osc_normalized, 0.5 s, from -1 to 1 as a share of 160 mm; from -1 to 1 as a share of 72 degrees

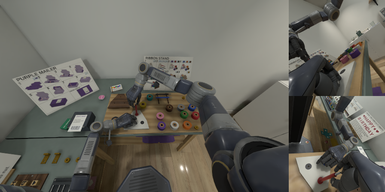R 500 -14 139, 0 0 -100, -63 77 0, 7, tips 15 31 124, 16 63 126, 6 44 75, -10 40 66, -21 39 60. L 426 0 29, 17 -63 -76, -20 73 -65, 0, tips 21 -44 80, 17 -48 124, 6 -44 75, -10 -40 66, -23 -38 59. Base. Camera 109 -11 639, 67 -10 -73, -15 -99 0

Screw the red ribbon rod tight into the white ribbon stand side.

[0.004, -0.002, -0.006, 0.000, 0.000, 0.000, 0.99, -0.001, 0.026, 0.000, 0.001, -0.037, 0.000, 0.000, 0.000, 0.000, 0.000, 0.000, 0.000, 0.000, 0.000, 0.000, 0.000, 0.000, 0.000, 0.000, 0.000, 0.000, 1.00, 0.000, 0.000, 0.000, 0.000, 0.002, -0.001, 0.000, 0.000, 0.000, 0.000, 0.000, 0.000, 0.000, 0.000, 0.000, 0.000, 0.000, 0.000]
